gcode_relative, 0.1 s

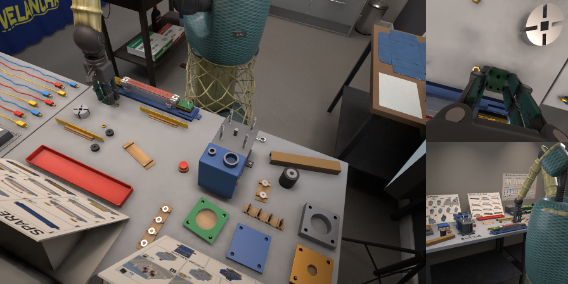R 444 -572 23, 0 0 -100, -56 -83 0, 38. Base. Camera 1212 -364 668, -60 18 -78, 19 98 8

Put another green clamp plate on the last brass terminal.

G91 G1 X0.0 Y-0.1 Z-0.7
